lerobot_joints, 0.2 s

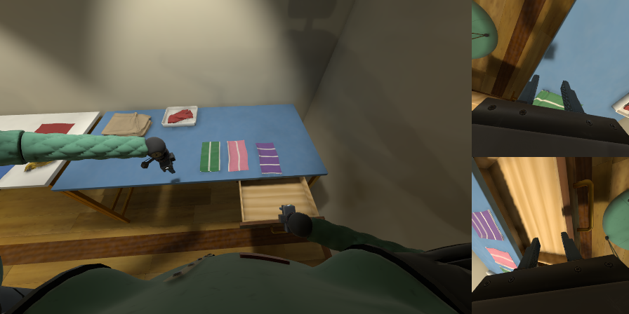R joints -10 58 -48 135 -1 -69 -21, 381 -258 858, 47 1 -88, -88 -1 -47, 43. L joints 85 59 -120 117 59 -57 -1, 636 312 959, 17 0 -99, 93 33 16, 44. Torso joints 916. Base. Camera 134 -4 1668, 61 -4 -79, -6 -100 0
{"right_j1.pos": -10.1, "right_j2.pos": 57.8, "right_j3.pos": -48.2, "right_j4.pos": 134.7, "right_j5.pos": -1.5, "right_j6.pos": -69.1, "right_j7.pos": -20.6, "right_grip.pos": 39, "left_j1.pos": 84.6, "left_j2.pos": 58.6, "left_j3.pos": -119.7, "left_j4.pos": 117.1, "left_j5.pos": 59.1, "left_j6.pos": -57.5, "left_j7.pos": -0.5, "left_grip.pos": 40, "t1.pos": 915.6, "forward.pos": 0.0, "left.pos": 0.0, "turn_left.pos": 0.0}

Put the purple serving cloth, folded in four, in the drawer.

{"right_j1.pos": -4.9, "right_j2.pos": 57.0, "right_j3.pos": -47.4, "right_j4.pos": 134.3, "right_j5.pos": 8.1, "right_j6.pos": -73.0, "right_j7.pos": -24.6, "right_grip.pos": 39, "left_j1.pos": 84.6, "left_j2.pos": 58.6, "left_j3.pos": -119.7, "left_j4.pos": 117.2, "left_j5.pos": 59.1, "left_j6.pos": -57.4, "left_j7.pos": -0.5, "left_grip.pos": 40, "t1.pos": 915.6, "forward.pos": 0.1, "left.pos": 0.0, "turn_left.pos": 0.0}
